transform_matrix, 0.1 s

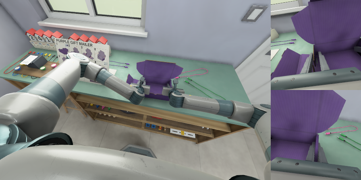R 653 -144 823, 83 2 -56, 2 -100 -1, 9. L 636 63 840, 86 -1 -52, 0 -100 1, 25. Base. Head 11 54. Camera 126 14 1449, 57 12 -82, 20 -98 0
right matrix: 0.564 0.018 0.826 0.653 0.006 -1.000 0.018 -0.144 0.826 -0.005 -0.564 0.823; gripper: 0.009
left matrix: 0.516 -0.004 0.856 0.636 0.005 -1.000 -0.008 0.063 0.856 0.008 -0.516 0.840; gripper: 0.025
base: 0.000 0.000 0.000
head: 0.200 0.950

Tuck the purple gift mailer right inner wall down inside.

right matrix: 0.557 0.008 0.831 0.654 0.001 -1.000 0.009 -0.145 0.831 -0.004 -0.557 0.820; gripper: 0.007
left matrix: 0.543 -0.004 0.840 0.592 0.007 -1.000 -0.008 0.067 0.840 0.010 -0.543 0.875; gripper: 0.027
